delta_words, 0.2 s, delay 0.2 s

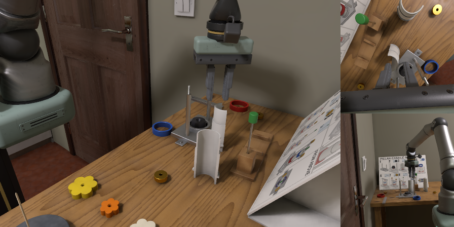R 105 208 500, 0 100 0, -100 0 -4, 24. Camera 349, 0 46 89, 100 0 0

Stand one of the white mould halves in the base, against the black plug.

R down 36 away 1 ccw 1
